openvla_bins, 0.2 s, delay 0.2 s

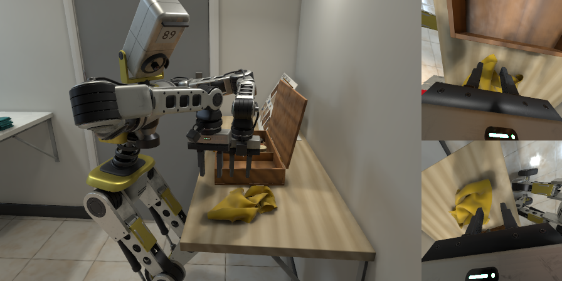R 1 88 830, 4 94 33, -97 -5 24, 38. L 92 102 941, -2 94 35, 100 5 -8, 38. Base. Camera 1311, -1 -94 -34

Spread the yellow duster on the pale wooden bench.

128 144 133 128 128 128 88 128 128 128 128 128 128 88 128 128 128
